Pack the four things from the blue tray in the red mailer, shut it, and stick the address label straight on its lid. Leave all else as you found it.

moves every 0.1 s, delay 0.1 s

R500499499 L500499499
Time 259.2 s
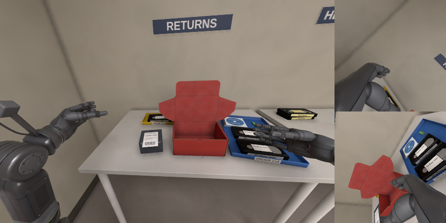C526 R580557329409495540535538585096t515488623i521606624m504606625r487607622l472604602e619605231 L434539346566501575575505434096t515512623i521394624m504394625r487393622l472396602e407617283 E515516

R500496498e502495498 L500496498
R499489498e504486494 L499489497501500500500e508494502
R499480497501500500500e505474491 L499481496e515487502
R499474497e505467490 L499474497e517480502
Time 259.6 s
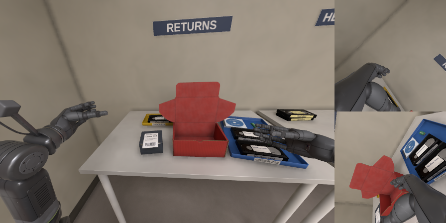C525 R580556330408495540535538585096t515488623i521606624m504606625r487607622l472604602e620605231 L434539347566501575575505434096t515512623i521394624m504394625r487393622l472396602e408618285 E515516

R500470497e504464492 L500470498e515474503
R500470499e503465495 L499471499e513473503
R500473500e501468496 L500474499e512476500
R500477500e500471495 L500477500e510479497
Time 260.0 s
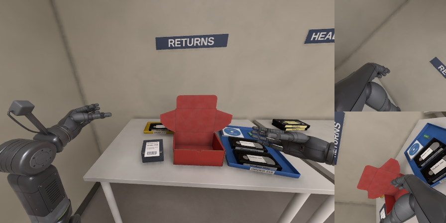C522 R582556335409494540535538586096t515488623i521606624m504606625r487607622l472604602e623602234 L436538353566501575575505434096t515512623i521394624m504394625r487393622l472396602e416620293 E515516

R500479499e500473495 L500479500e510480496
R500479500e500474495 L499479500e510480496
R500478500e500473496 L500478500e510479497
R499478500e500473496 L500478500e510478498
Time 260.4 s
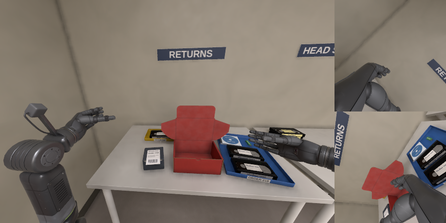C520 R584558340409494540535538586096t515488623i521606624m504606625r487607622l472604602e624601237 L437540358566501575575505434096t515512623i521394624m504394625r487393622l472396602e421621297 E515516

R500479500e500473496 L500478500e511478498
R500479500e500473496 L499480500e513479498
R500483500e500475495 L499483500e514482496
R500489500e500480495 L500489501499500500500e514487495
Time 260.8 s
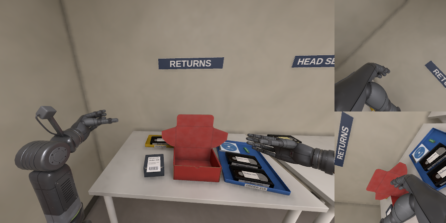C519 R585560344409494540535538586096t515488623i521606624m504606625r487607622l472604602e625600240 L438542362566501575575505434096t515512623i521394624m504394625r487393622l472396602e427623300 E515516

R500497500e501489496 Le511494497
R499500500499500500500e501497498 L500499500
hold
hold
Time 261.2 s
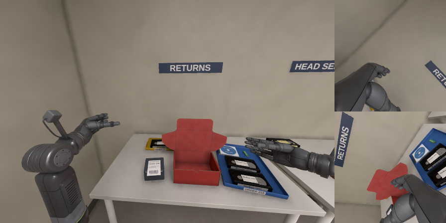C518 R585563346409495540535538585096t515488623i521606624m504606625r487607622l472604602e625599239 L439545364566502575575505434096t515512623i521394624m504394625r487393622l472396602e431623300 E515516

hold
hold
B504497504
B512490511
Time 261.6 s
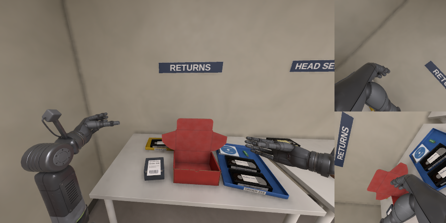C518 R585562346409495540535538585096t515488623i521606624m504606625r487607622l472604602e626599239 L439544364566501575575505434096t515512623i521394624m504394625r487393622l472396602e431623300 E515516

B523481520
B532473528
B541466535
B546462540
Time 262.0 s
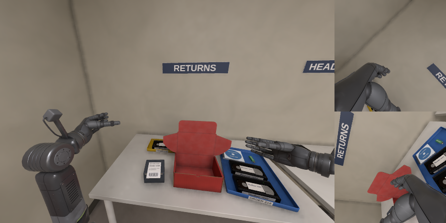C518 R586562346409495540536538585096t515488623i521606624m504606625r487607622l472604602e625599237 L440544364566501575575505434096t515512623i521394624m504394625r487393622l472396602e431623300 E515516

B550460543
B551460545
B550461543
B545464540
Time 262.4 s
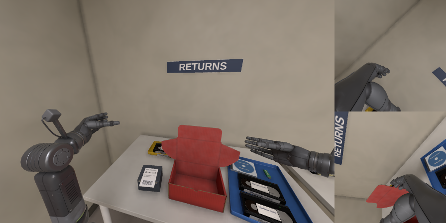C518 R585562346409495540535538585096t515488623i521606624m504606625r487607622l472604602e623599235 L439544364566501575575505434096t515512623i521394624m504394625r487393622l472396602e429623299 E515516

B539469534
B531475528
B521482519
B511490510
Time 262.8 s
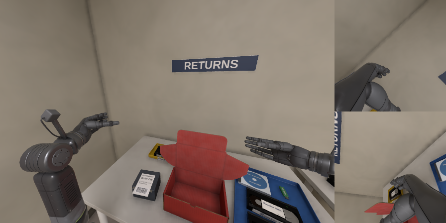C518 R584562345409495540535539585096t515488623i521606624m504606625r487607622l472604602e623599236 L438544363566502575575505434096t515512623i521394624m504394625r487393622l472396602e429623298 E515516

hold
hold
hold
R501500501
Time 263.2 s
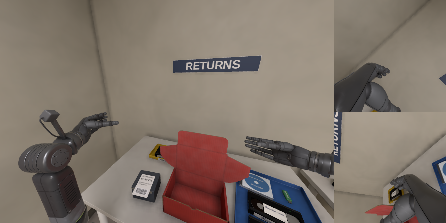C518 R585562346409495540535538585096t515488623i521606624m504606625r487607622l472604602e626599240 L439544363566501575575505434096t515512623i521394624m504394625r487393622l472396602e431623300 E515516

hold
hold
hold
hold
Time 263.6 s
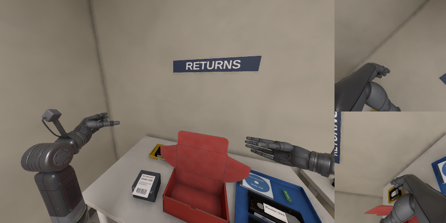C518 R585562346409495540535539585096t515488623i521606624m504606625r487607622l472604602e625599239 L439544364566502575575505434096t515512623i521394624m504394625r487393622l472396602e431623300 E515516

hold
E493510
E474536
E450569
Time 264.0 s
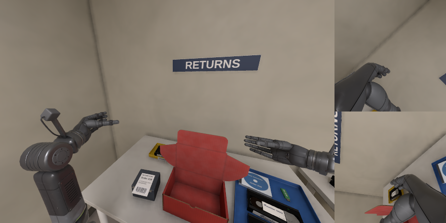C519 R584562347408495539534538586096t515488623i521606624m504606625r487607622l472604602e626598241 L437544363565501576576505435096t515512623i521394624m504394625r487393622l472396602e430623299 E514517

E430597
E423607
E431596
E453566
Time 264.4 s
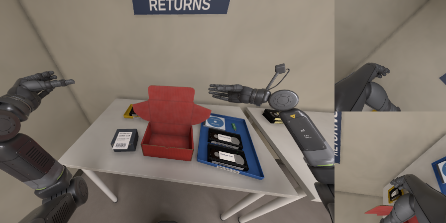C541 R548554367401495513510538592096t515488623i521606624m504606625r487607622l472604602e617590277 L403536343542501591590505458096t515512623i521394624m504394625r487393622l472396602e414615279 E498539

hold
hold
hold
hold
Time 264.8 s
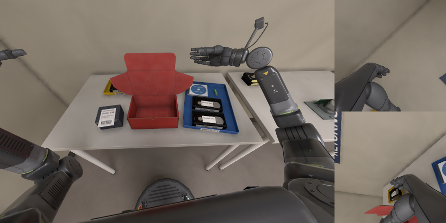C551 R531550374400495501498538592096t515488623i521606624m504606625r487607622l472604602e611587292 L390532332531501595595505469096t515512623i521394624m504394625r487393622l472396602e408611271 E491549

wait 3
R500498500499500501500
R499495500498500505500
R498489501495501511500e499501501
R498483503492501517500e499501501
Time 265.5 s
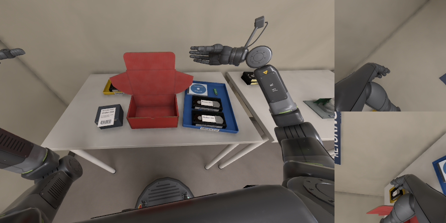C551 R531549374400491501497540592096t515488623i521606624m504606625r487607622l472604602e610587293 L390532332531501595595505469096t515512623i521394624m504394625r487393622l472396602e408611270 E491549

R500476506488501524500e498501502
R503472509484501531500e496502502
R507469512479500537500e495503502
R513468516476499543500e495504502
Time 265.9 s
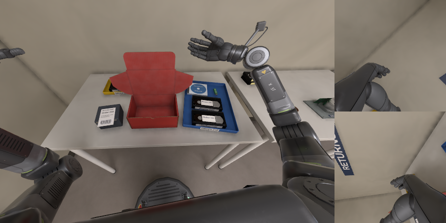C551 R532538378410457507481552583096t515488623i521606624m504606625r487607622l472604602e609588293 L390532332531501595595505469096t515512623i521394624m504394625r487393622l472396602e408611270 E491549

R520470520472499548500e494505503
R528474525469498553500e494505503
R534481529467496556500e493505504
R540491534465495560500
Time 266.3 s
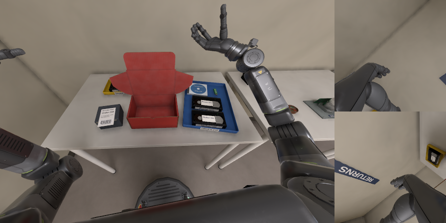C551 R542526387454417531442555560096t515488623i521606624m504606625r487607622l472604602e607589295 L390532332531501595595505469096t515512623i521394624m504394625r487393622l472396602e408611270 E491549

R544504538463494563500
R544517538463494565500
R543531538464494567500
R538544534465495567500e490507504
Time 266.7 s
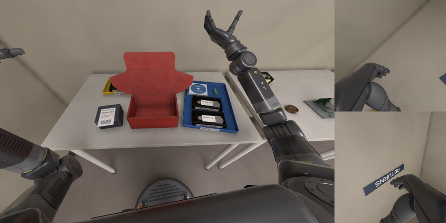C551 R562530404521433571407508536096t515488623i521606624m504606625r487607622l472604602e604591296 L390532332531501595595505469096t515512623i521394624m504394625r487393622l472396602e408611270 E491549

R532555530467497567500e491506503
R524562523468500565500e493503503
R516566517470502563500e491504504
R509566510472505558500e492504503
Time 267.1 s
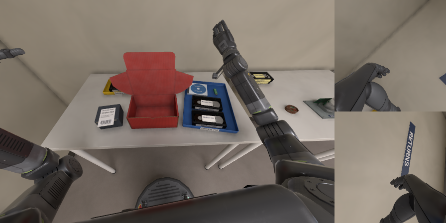C551 R576559417548516586435441547096t515488623i521606624m504606625r487607622l472604602e600594298 L390532332531502595595505469096t515512623i521394624m504394625r487393622l472396602e408611270 E491549

R502564503474507554500e492504504
R497558498476509548500e493503503
R494552494478509542500e494502503
R492544492481509535500e495501503
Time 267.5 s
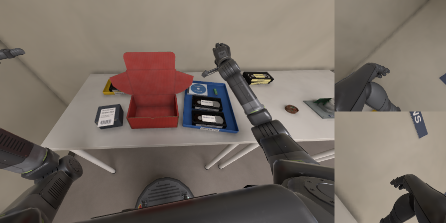C551 R575583417530565570481432571096t515488623i521606624m504606625r487607622l472604602e597595299 L390532332531502595595505469096t515512623i521394624m504394625r487393622l472396602e408611270 E491549

R492537490483509528500e496501502
R492528491487508522500e496501502
R494519492490506515500e497501502
R496511495494504509500e498500501
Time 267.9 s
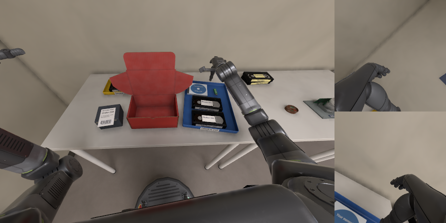C551 R571598414508585552513448584096t515488623i521606624m504606625r487607622l472604602e596596300 L390532332531502595595505469096t515512623i521394624m504394625r487393622l472396602e408611270 E491549

R498504497
hold
hold
hold
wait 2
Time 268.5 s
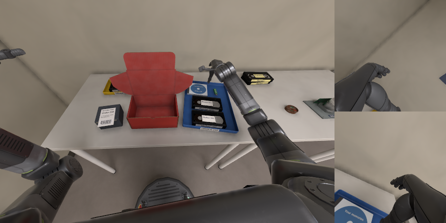C551 R570601413505587548518452586096t515488623i521606624m504606625r487607622l472604602e595596300 L390532332531502595595505469096t515512623i521394624m504394625r487393622l472396602e408611270 E491549

R500497498
hold
R500497498
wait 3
Rt500498500i500503499m500501500
Rt500492496i500510495m500506497r500503499l500501499
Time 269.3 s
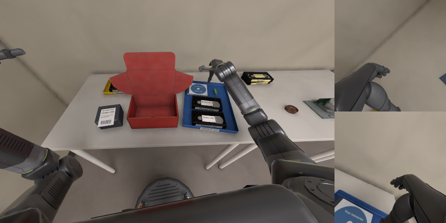C551 R570600412505587548518452586096t515488623i521606624m504606625r487607622l472604602e595596300 L390532332531501595595505469096t515512623i521394624m504394625r487393622l472396602e408611270 E491549

Rt499485491i500517489m500512492r500509495l499506496
Rt501481487i500520485m500520486r500516490l498513490
Rt500484488i500515488m500514489r500517487l498516486
Rt500490492i500509492m500512491r500511491l498515486
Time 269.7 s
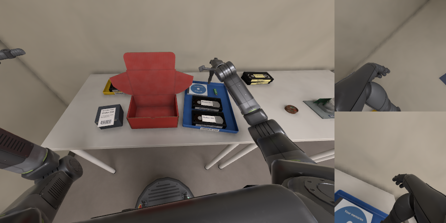C551 R570600412505587548518452586096t515470612i521624612m504622615r487619615l471613596e595596300 L390532332531501595595505469096t515512623i521394624m504394625r487393622l472396602e408611270 E491549

Rt497496496m500506495r500508493l499509490
Rt498498498r500505495
Rt501500500i500497502m500498501r500500501l501499501
R497505500496500501500t502504504i500493505m500495504r500496504l502496505
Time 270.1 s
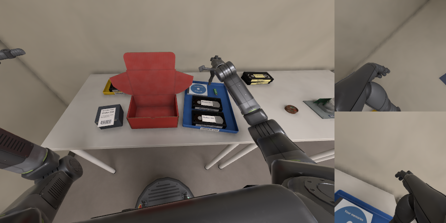C551 R570600412505587548518452586096t513464607i521630607m504630608r487629606l470622587e595596300 L390532332531501595595505469096t515512623i521394624m504394625r487393622l472396602e408611270 E491549

R492514501491500501500i500494505m500495504
R486524502487499501500t500505504i500495504m500496504r500494504
R482530502484499501500t500504503i500496503m500495504r500496503
R481533503482500502500t500504503
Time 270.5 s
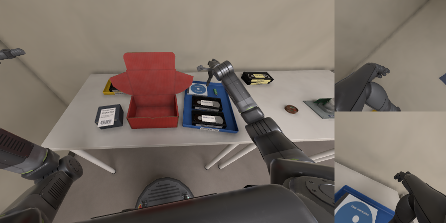C551 R567607413503593537518463591096t515469611i521623613m504625613r487623611l472618592e590595304 L390532332531502595595505469096t515512623i521394624m504394625r487393622l472396602e408611270 E491549

R481533503482500502500t500503502m500497502
R482533503482500502500t501500500m501500500
R482532503483499501500t500503502i500497502m500499501
R487527502487500501500t500501501i500500501m500500501
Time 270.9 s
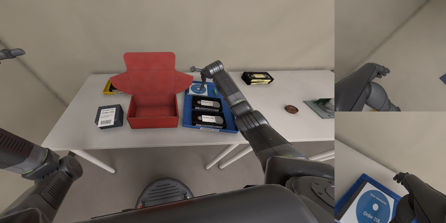C551 R560620413501599515519485597096t515472614i521620615m504621616r487622612l472618592e582593310 L390532332531502595595505469096t515512623i521394624m504394625r487393622l472396602e408611270 E491549

R492521501492500500500t500503502i500499501m500499501
R497516500497500500500t500499499i500501499
R499514499t500499499
R500514498
